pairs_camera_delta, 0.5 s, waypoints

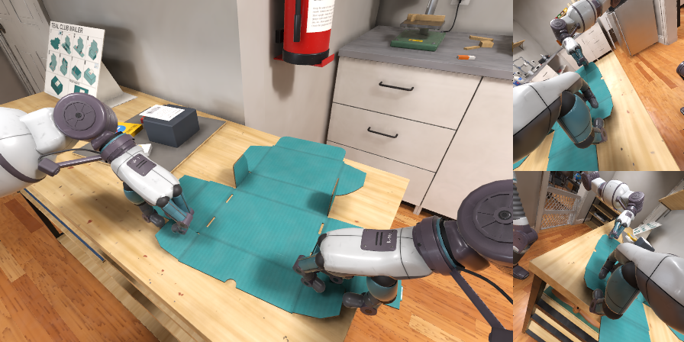R 118 192 422, -11 74 67, -89 -37 26, 14, tips 24 33 135, 26 81 135, 9 54 93. L -171 114 541, 17 81 56, -89 -13 45, 14, tips 24 -33 134, 26 -80 135, 8 -54 93. Base. Camera 441, -3 -79 -62

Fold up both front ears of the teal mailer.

R: position x=-15 y=-21 z=-9 rotation rx=+0.6 ry=-0.3 rz=-0.2 grip=-14 thumb thumb_x=+1 thumb_y=+10 thumb_z=-4 index index_x=+0 index_y=+1 index_z=+0 middle middle_x=-1 middle_y=+0 middle_z=+0 | L: position x=+13 y=-13 z=-20 rotation rx=-0.5 ry=+0.0 rz=-0.7 grip=-14 thumb thumb_x=+1 thumb_y=-8 thumb_z=-3 index index_x=+0 index_y=+0 index_z=+0 middle middle_x=+0 middle_y=+0 middle_z=+0 | base forward=+0 left=+0 turn_left=+0.0
